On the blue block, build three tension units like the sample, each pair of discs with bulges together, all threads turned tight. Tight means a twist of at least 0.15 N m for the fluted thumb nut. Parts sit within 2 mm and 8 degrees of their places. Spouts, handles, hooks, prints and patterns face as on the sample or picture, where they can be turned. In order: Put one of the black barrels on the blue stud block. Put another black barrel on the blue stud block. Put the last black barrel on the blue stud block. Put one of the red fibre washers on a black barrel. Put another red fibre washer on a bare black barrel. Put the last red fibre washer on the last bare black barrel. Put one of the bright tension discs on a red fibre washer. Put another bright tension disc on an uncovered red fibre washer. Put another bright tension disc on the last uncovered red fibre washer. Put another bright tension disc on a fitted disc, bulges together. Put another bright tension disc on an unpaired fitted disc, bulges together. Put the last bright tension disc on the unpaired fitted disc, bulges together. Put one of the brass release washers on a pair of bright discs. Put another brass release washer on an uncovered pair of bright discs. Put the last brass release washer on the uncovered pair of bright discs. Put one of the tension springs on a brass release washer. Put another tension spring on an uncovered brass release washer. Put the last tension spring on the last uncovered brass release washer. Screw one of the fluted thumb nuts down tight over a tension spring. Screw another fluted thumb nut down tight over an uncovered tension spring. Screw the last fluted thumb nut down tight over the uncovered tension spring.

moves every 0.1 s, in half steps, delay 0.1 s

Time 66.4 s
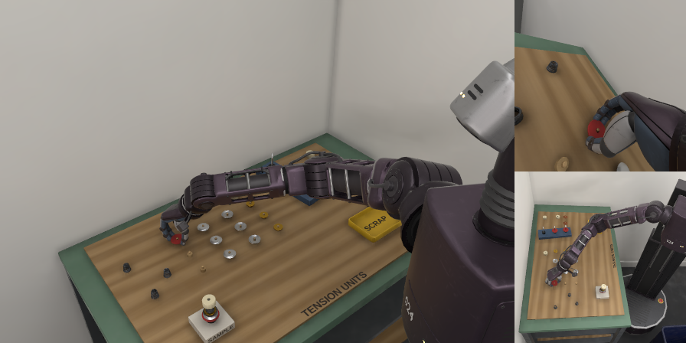C536 R445702462500600500415500553026t514520604i520557605m505560605r492534552l483533547e533648451

R509464506500504500500t499513497r500500498l500500498
R524458523500508500500
R544458548500512500500
R565462571500516500500i499494499r500501498l500501498
R575470580500518500500
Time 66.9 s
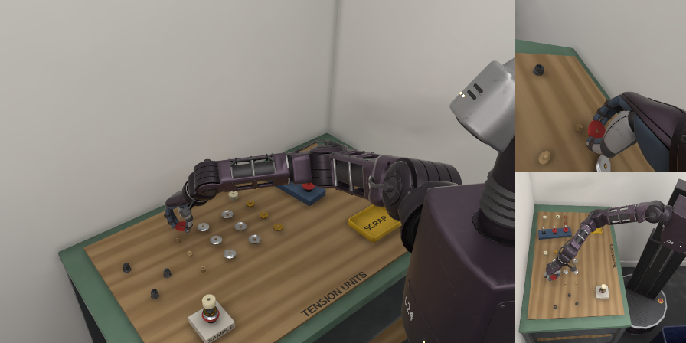C536 R449694467500600500418500558026t513519604i520557605m505560605r492533550l482533545e537643456

R575476580500516500500
R567480574500514500500e541424529
R560482564500512500500e543460516
R566482570501514497500m500492497r500501499l500501499e554506504
R576480582501516497500e562530497
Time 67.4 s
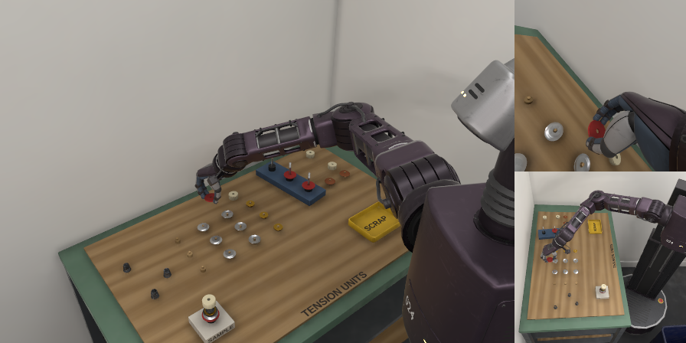C536 R466688487499600499427500568026t513519604i520557605m505560605r492534548l482534543e549626464

R581476589502518499500e555534494
R581476589502518499500e548524494
R581478589502518499500e537514496
R580478587502518499500e528506497
R577478587502518499500e520500497
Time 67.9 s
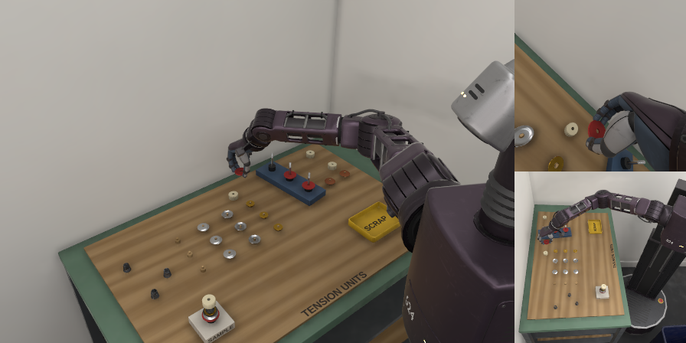C536 R486682509500600499437500578026t513519604i520557605m505560605r492535547l482535542e562632463

R575482583502516499500e509498499
R568492576500516500500e500498500
R558504563500516500500e494496501
R536516539502512499500
R516522518502510499500
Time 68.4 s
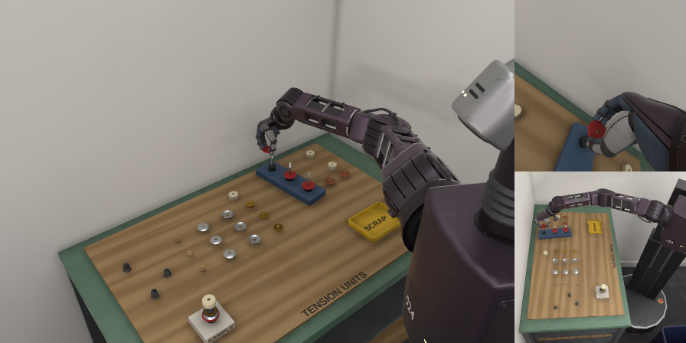C536 R504680529500600499449501586026t513519604i520557605m505560605r492535547l482535542e565632463

R504516502
R501506497
hold
hold
hold
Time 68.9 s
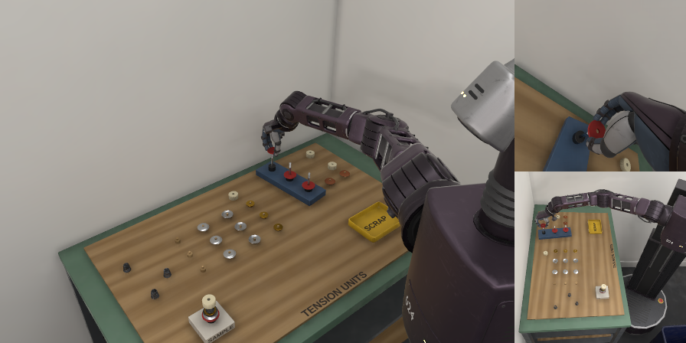C536 R506683532500600500453500588026t513519604i520557605m505560605r492535547l482535542e564632463

R498500497
hold
R497498495
hold
R500498496
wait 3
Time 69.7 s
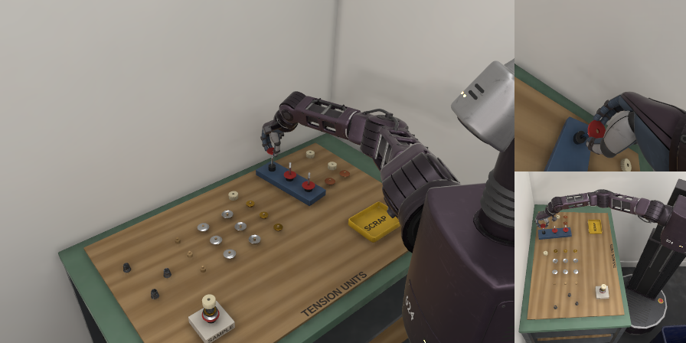C536 R506683532500600500453500588026t513519604i520557605m505560605r492535547l482535542e564633463

R497500495
R494504494
R495508496
R498510497
R501510497
R501508497
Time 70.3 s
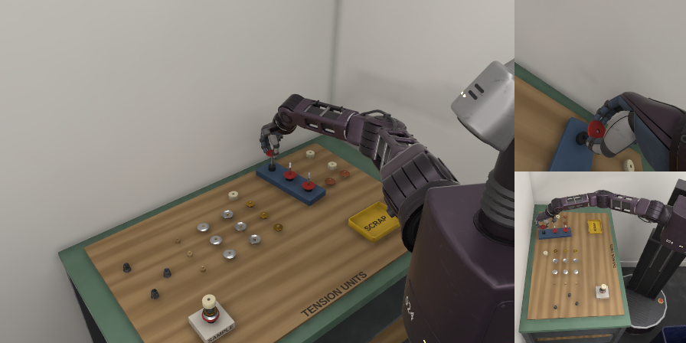C536 R505685532500600500453500588026t513519604i520557605m505560605r492535547l482535542e563633463

hold
hold
hold
R500510496
R501522497
R501532497
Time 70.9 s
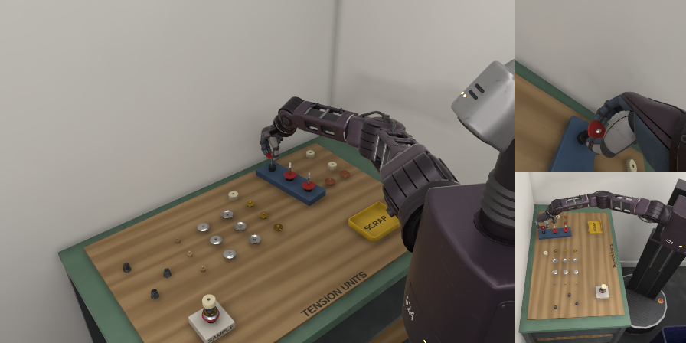C536 R505688532500600500453500588026t513519604i520557605m505560605r492535547l482535542e563634463

R501534497
R500532496
R500524496t500510498i499496499m500494498r500501500
Rt500503500i500499500m500498500
Rt500499500i500501500m500501500r500499500
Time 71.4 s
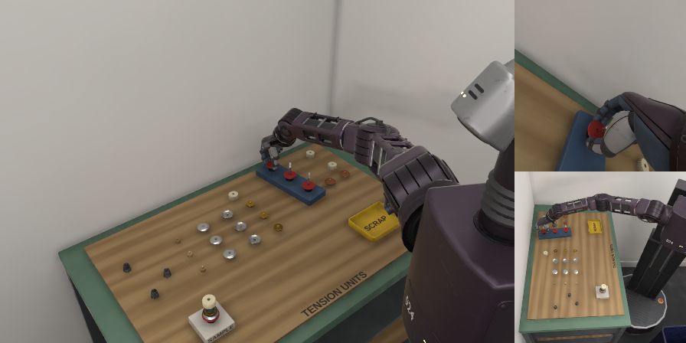C536 R505695532500600500453500588027t513519604i520557605m505560605r492536547l482535542e560636462

R501496497t500497500i500503500m500503500r500499500
R501494497t500496500i500505500m500505500
R501478497500498500500t500492500i500510500m500508500r500499503l501498502
R500458496500494500500t500495500m500505500l500498505
R501434494500492500500r500499506l500499503
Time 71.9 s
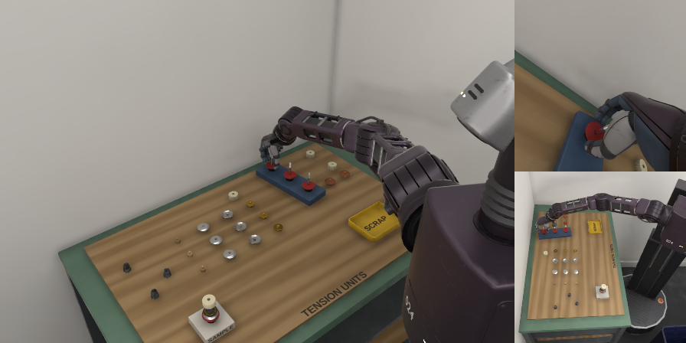C536 R505693532500600500452500588040t513513604i520564605m505566605r492534548l482534543e561636462

R498420489500492500500l500499505
R492434472500492500500
R484462451500490500500t500502500i499500500r499500503l501500504
R476490423500488500500t500507500i499497500m500498500l500500501e535510492
R468504402500484500500t500503500m500497500l500500501e535520488
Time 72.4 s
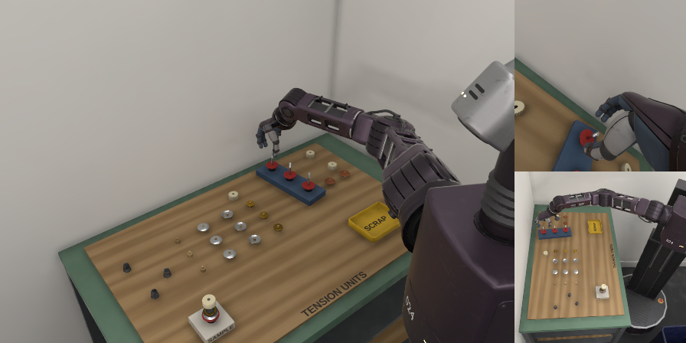C536 R503679525500600500445500584043t513512604i520568605m505567605r492533554l482533550e567633463

R465514390500482500500t500505500i500497500e527536483
R461516388500482500500t500499500i501500500m501500500
R459518384500484500500i500499500m500499500
R459516384497484499500
R462516385497482499500
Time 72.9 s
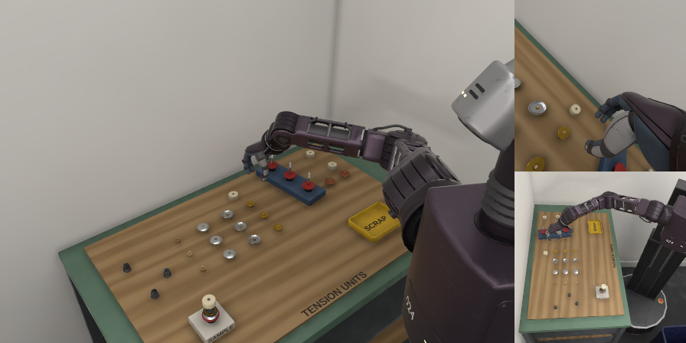C536 R494682498500600501434499575037t513515604i520565605m505565605r491533555l482533550e574640459

R463516387500482500500e493504500
R462518385500482500500e485492507
R459518384498482501500m500501500e475492509
R460518386497482499500e466498507
R461518388498482501500e461500505
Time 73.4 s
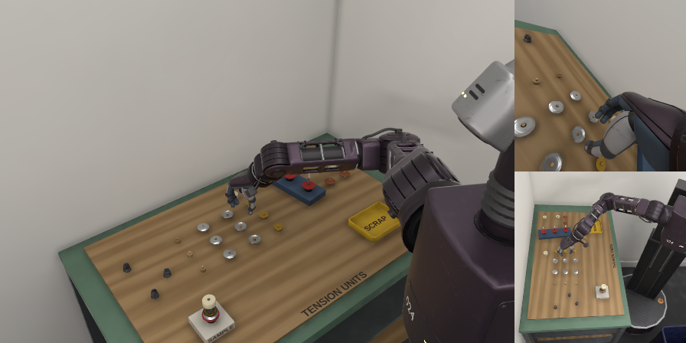C536 R485687469500600500423499564037t513514604i520564605m505564605r491533555l482533550e572641459

R468522402500484500500
R473530418500486500500
R482532448499488498500
R490530473497492499500
R496518490498496501500
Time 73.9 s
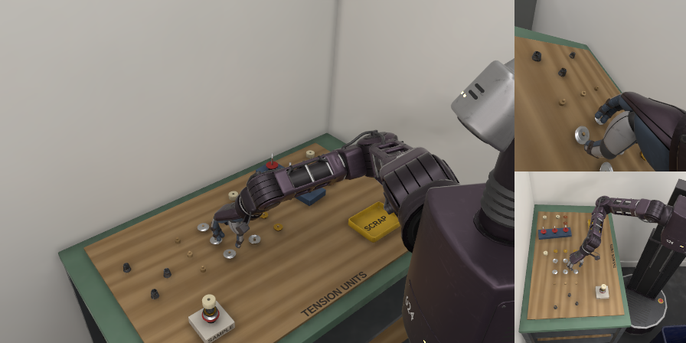C536 R478693450500600501416500554038t513514604i520564605m505565605r491533555l482533550e562641460

hold
R501500497
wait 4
R500500500
hold
R502500499
hold
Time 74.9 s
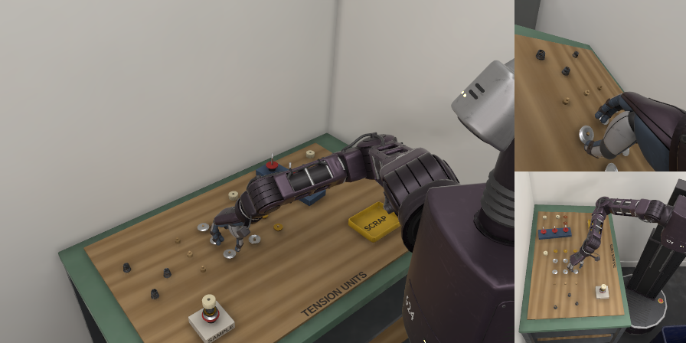C536 R478695449500600500415500553038t513514604i520564605m505565605r491533555l482533550e562642460

hold
hold
R499512498
R499526498
R499532498
R499526498t500505500i500495500m500495500
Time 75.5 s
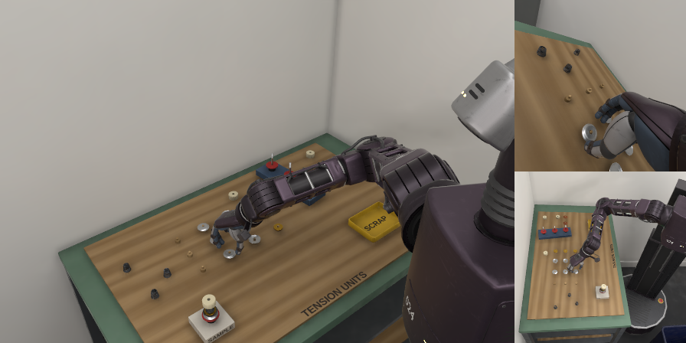C536 R478698449500600500415500553038t513514604i520564605m505565605r491533555l482533550e562644459

R499516498
Ri500495500m500495500
R501502497t500504500i500495500m500495500
R501502497t500504500i500495500m500495500
Ri500495500m500495500
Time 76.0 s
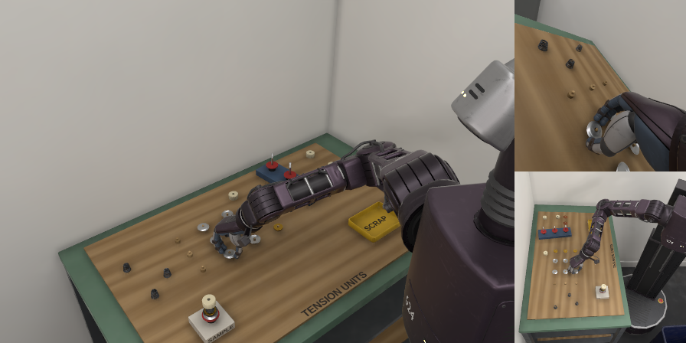C536 R478702449500600500415500553026t513519604i520558605m505559605r491533555l482533550e562646458

Rt500501500i500499500m500499500
Rt500507499i500498499m500498499r500500499l500500499
Rt501513497i499495498m500495498r500500498l501500498
Rt501516496i499493498m500494497
Rt501514496r500500497l501501498
Rt501512497m500494498l501500498
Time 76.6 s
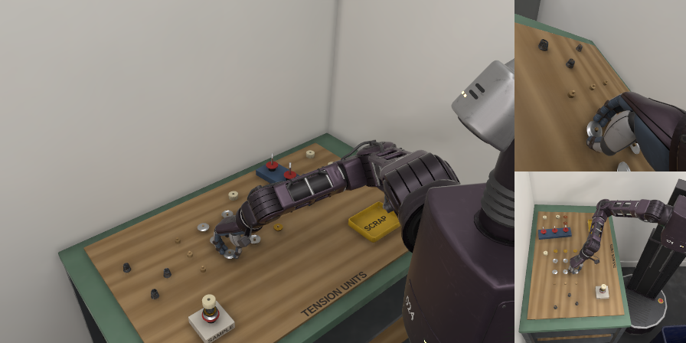C536 R478702449500600500415500553023t513521604i520557605m505557605r491533554l482533549e562646458

R499496498t501510498m500495499r500500498
R499488498r500500498l500500498e497486507
R501476502500502500500r500500498l500500498
R501468506500508500500r500500498
R504462526500514500500
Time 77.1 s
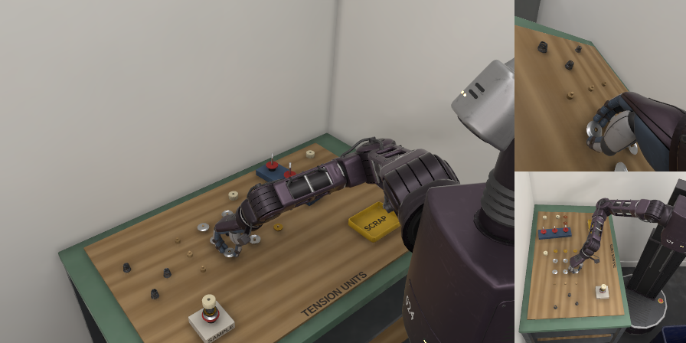C536 R478700450500600500416500553023t512521605i520556605m505556605r492533551l482533546e562644459

R507460554500518500500i499494499r500501498l500501498
R515464582500522500500
R522470597500524500500
R531476600502526499500t502513497r500501499l500501499
R539476598502526499500t502514496i499493498m500494498
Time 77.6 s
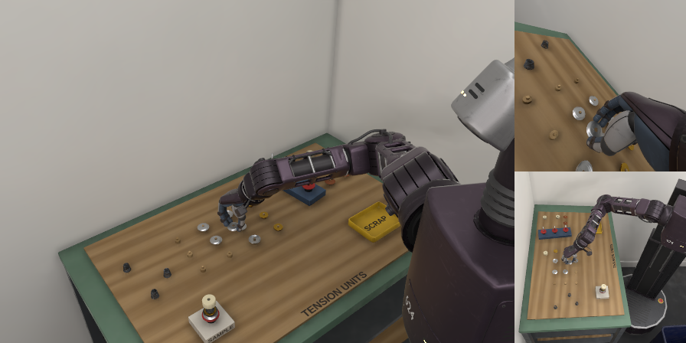C536 R481691465500600499425500567023t512521605i520556605m505556605r492534548l482534543e566641460

R550476593502526499500t502515496i499492498r500501499
R560476590502524499500m500493498r500501499e539498495
R569478582502524499500e542498493
R576476573503526501500r500501500e545500489
R583476566503526501500
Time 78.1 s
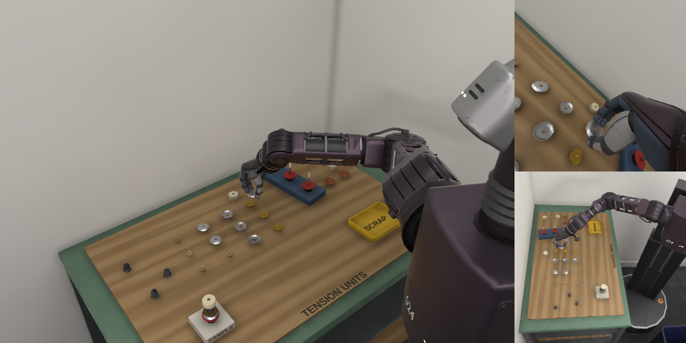C536 R494685489500600499441501581022t513522604i520556605m505556605r492535547l482535543e576641459

R590478555502526499500
R595480547500526500500
R599482538500526500500
R593488529502524499500e549500477
R581500521501522497500e543500478
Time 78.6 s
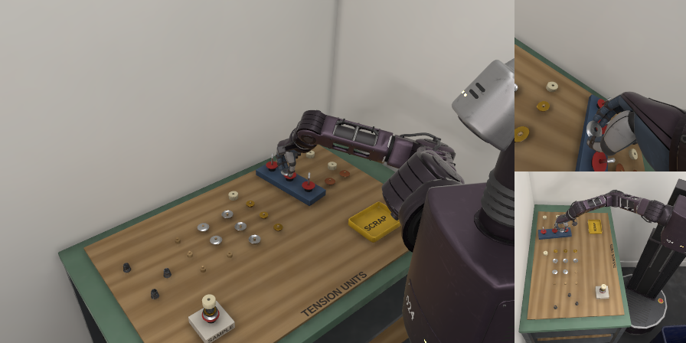C536 R518680503499600500461500592022t513522604i520556605m505556605r492536547l482535543e589643453

R557512512502518499500e527504483
R531522504500516500500t502510497i499494498m500496498
R509520499502510499500
R501512497
hold
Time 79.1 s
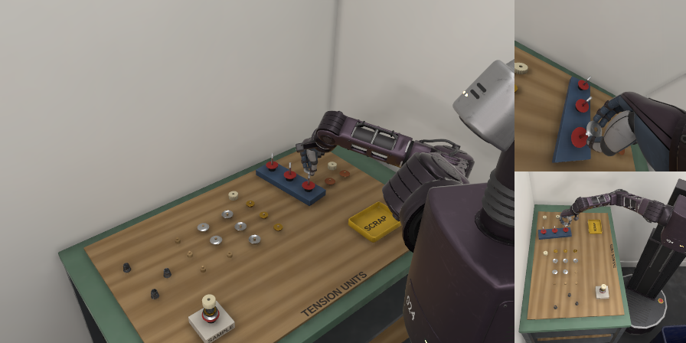C536 R531683507499600500476500597023t513521604i520556605m505556605r492536547l482535543e595644449

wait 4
R496498498
hold
hold
hold
R499500498
R500502500
R500504500
R499506498
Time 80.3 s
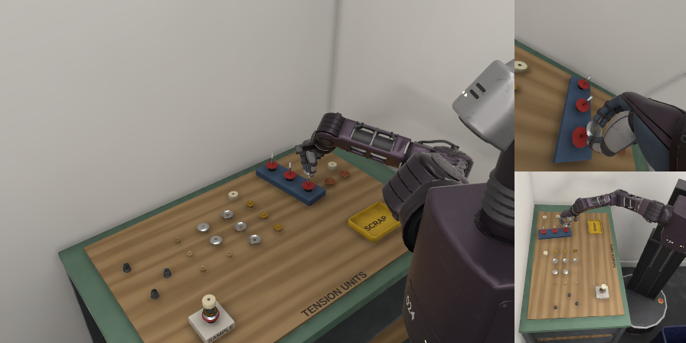C536 R531683507500600501476499597023t513521604i520556605m505556605r492536547l482535543e595644449

R498506497
R499508498
R499508498
R499508498
hold
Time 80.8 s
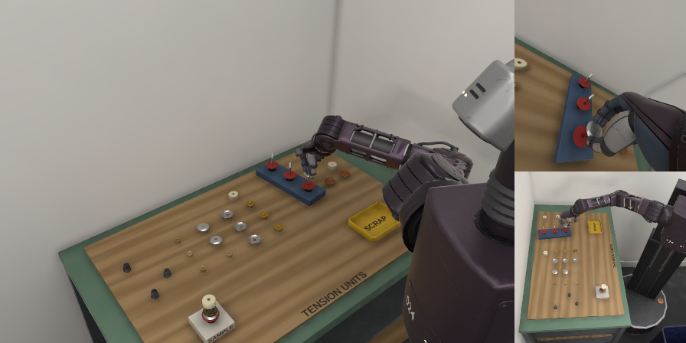C536 R531685507500600500476500597023t513521604i520556605m505556605r492536547l482535543e595645449

R498502497
Rt500511498m500496499
hold
R499498498
R499500498
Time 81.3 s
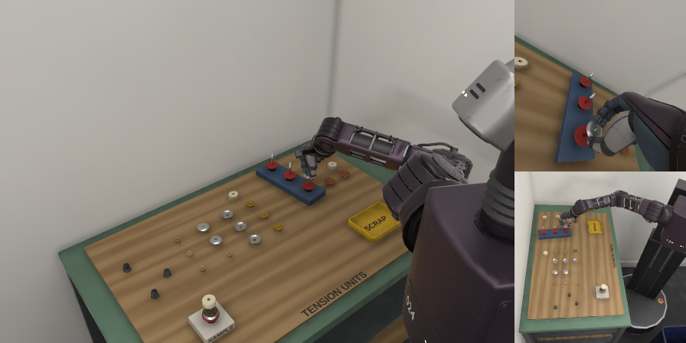C536 R531686507500600501476499597023t513521604i520556605m505556605r492536547l482535543e595645449

R499508498
R498518497
R498526497
R499530498
R499526498
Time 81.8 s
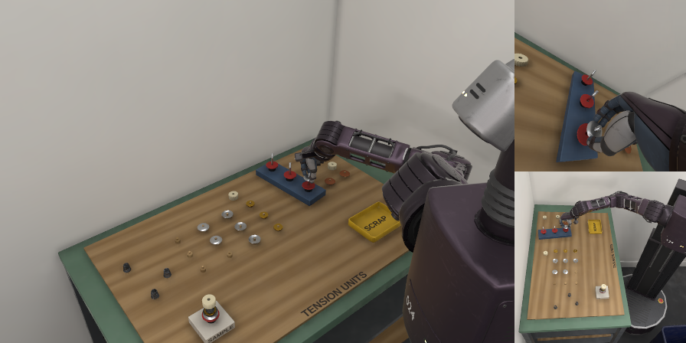C536 R531689507500600500476500597023t512521604i520556605m505556605r492536547l482535543e595647448

R499520498t501508498i500496499m500497499
Rt500503500i500498500m500499500
Rt500499500i500501500m500501500
R499496498t500497500i500503500m500503500
R499492498t500495500i500505500m500505500
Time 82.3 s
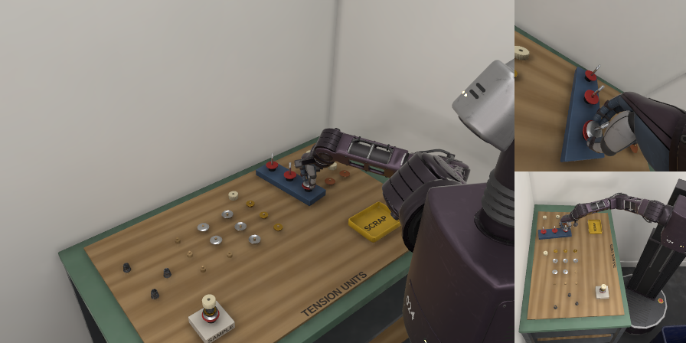C536 R531694507500600501476499597024t512520605i520557605m505557605r492536547l482535543e594648447

R498478497500496500500t500493500i500507500m500508500r500500501l500500502
R498460497500492500500t500495500m500506500r500498505l500499503
R497438495500488500500t500498500m500503500r500499504l501498505
R490428492500488500500i500501500l500499503e508464516
R469444477500484500500r500498503l500500503
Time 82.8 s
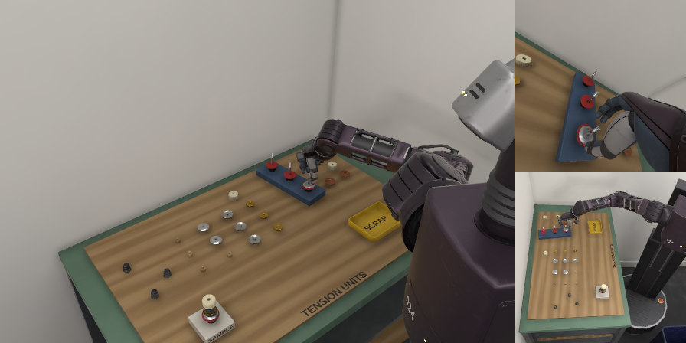C536 R530686507500600500471499596039t512514605i520565605m505565605r492534551l482534546e595645448

R448472462500480500500r500498503l500500502
R426498445500476500500r500499503
R411510435500474500500r500501502l501499502
R405516429500472500500r500501501
R404518428500472500500e449496524
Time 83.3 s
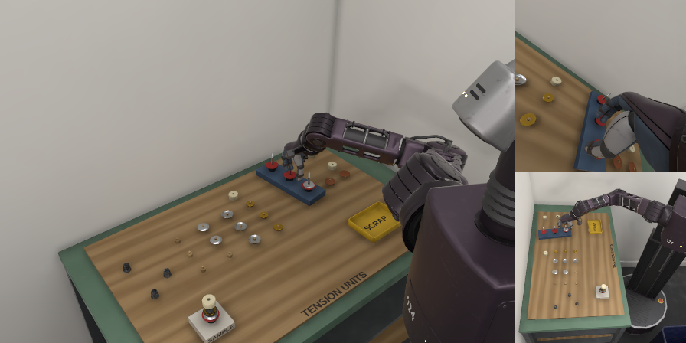C536 R517680497500600501455499589038t512514605i520565605m505565605r492533555l482533549e591643452

R404518428500472500500
R405518429500472500500
R405518429498472501500
R405516429498472501500e426482525
R405516429498472501500
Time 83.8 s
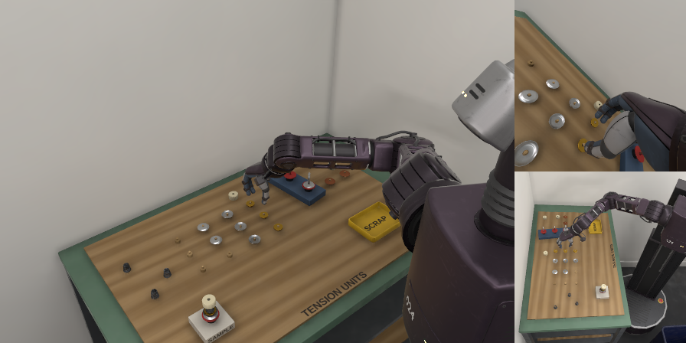C536 R493685479500600501434499575038t512514605i520565605m505565605r492534555l482532550e577642458

R408520430500472500500
R418526435500474500500
R434530449498478501500
R458532467498482501500e455486504
R479530485498486501500
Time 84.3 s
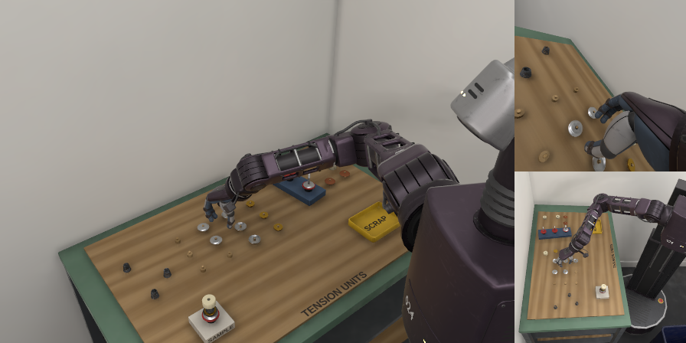C536 R472691463500600501419500559038t512514605i520565605m505565605r492534555l482532550e557635462

R494518494
hold
R501500497
hold
hold
hold
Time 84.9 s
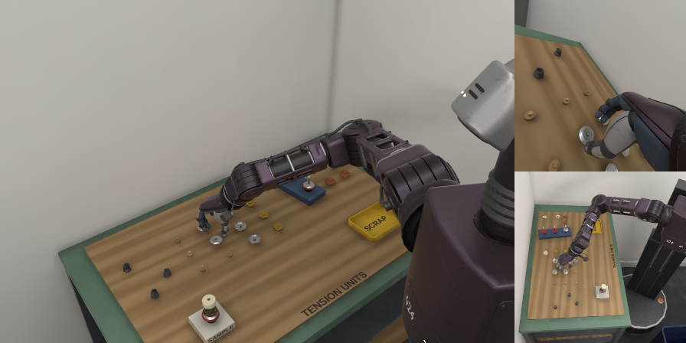C536 R469695461500600500416500554038t512514605i520565605m505565605r492534555l482532550e554635462

hold
hold
R503500498
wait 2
R499498498
hold
R499506498
R501520497
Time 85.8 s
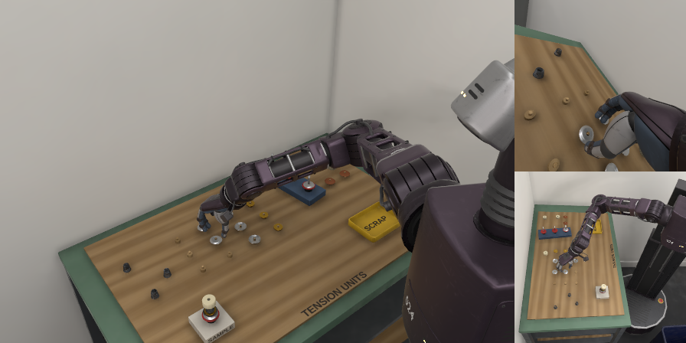C536 R469695461500600500416500554038t512514605i520565605m505565605r492534555l482532550e554635462

R501528497
R499528498
R499522498t501505500i500495500m500495500
R501512497
R502504499t500505500i500495500m500495500
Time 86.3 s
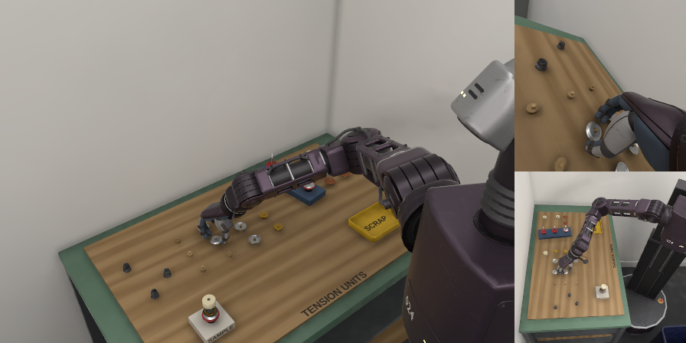C536 R469701461500600500416500554034t512516605i520563605m505563605r492534555l482532550e554639461

R502502499t500505500i500495500m500495500
Rt500505500i500495500m500495500
R499500498t500505500i500495500m500495500
Rt500503499i500499499m500499499
Rt501509498i499497499m500497498r500500499l500501499
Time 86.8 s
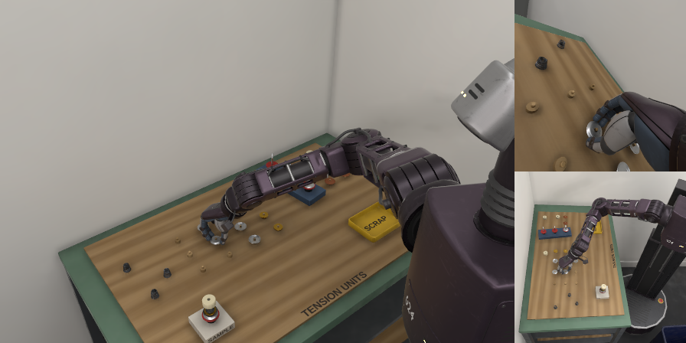C536 R469702462500600500416500554024t512520605i520557606m505557606r492534555l482532550e554640460

R501500497t501515496i499495498m500495497r500500497l500500498
Rt501516496i499493499m500493498l501500498
Ri499492498m500493498l501500498
Rt502514496i499491498r500500498l501500498
R499492498t502509498i499494499m500496499r500500498l500500498
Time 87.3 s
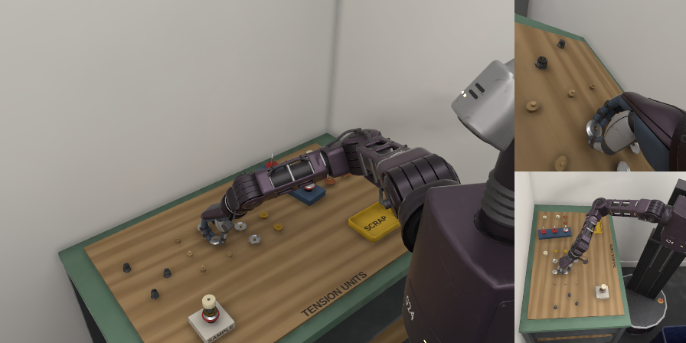C536 R469702462500600500416500554021t511522604i520557605m505556605r492534552l483533548e554640460

R499482498t503509498r500500498l500500498
R503470501500506500500r500500498l500500498
R511462510500514500500i499494498r500500498
R529458532500522500500
R548458555500526500500r499501498l500501498
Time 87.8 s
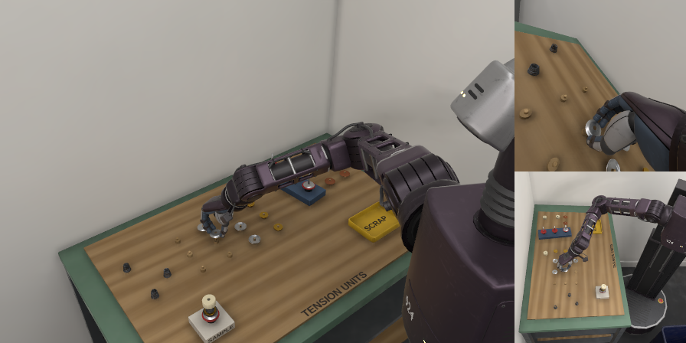C536 R471696463500600500419500559021t513522604i520557605m505555605r492533549l483533545e555637462

R563464572500530500500t501511497i499493498
R573470580502532499500t501512497i499492498
R575474583502534499500t501514496m500496499r500501499l500501499
R573474584502534499500t501514496i499491498
R573476584502534499500r500501499
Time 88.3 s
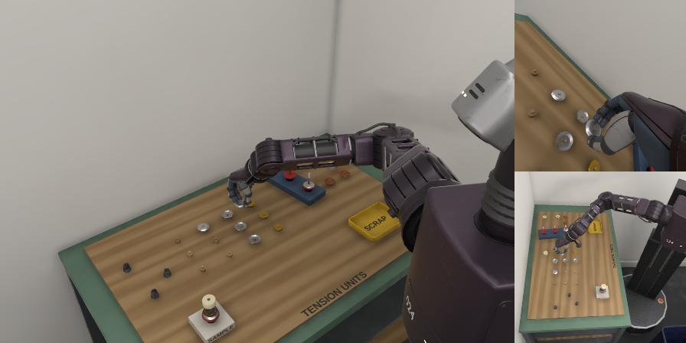C536 R487687482499600500438500578021t513522604i521557605m505555605r492535547l482534543e569638461

R573476584502534499500i498491498m500495498r500501500l500501500e537502491
R572476583500534500500e529498494
R572476583499534498500e523496495
R572476583502534499500e517498497
R571480581502534499500e513494499
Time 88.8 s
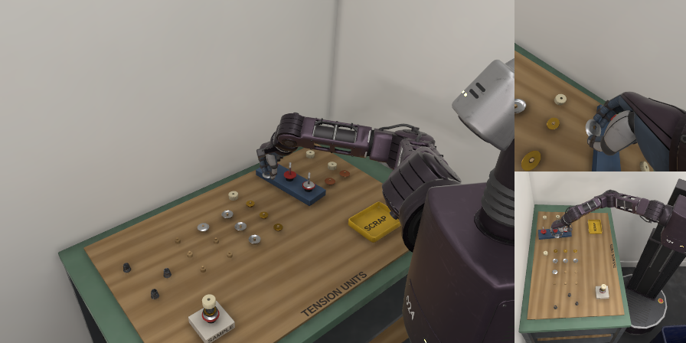C536 R505681504499600499463501593021t512523604i520557605m505555605r492536547l482535543e578639459

R562492570502530499500
R549504557502528499500
R529516536502522499500
R514522515502518499500
R504516502
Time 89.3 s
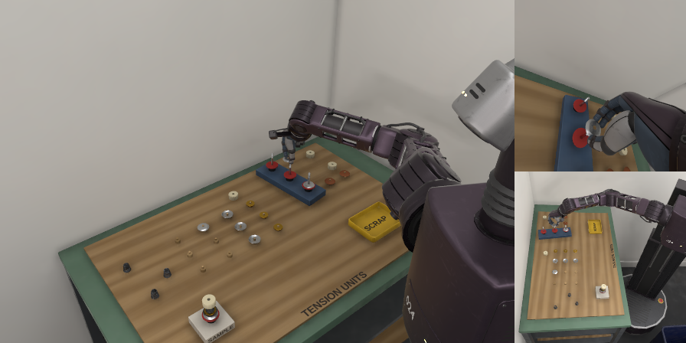C536 R518682519500600500486500599021t512523604i520557605m505555605r492536547l482535543e579639458

R499506498
hold
hold
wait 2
R498498497
hold
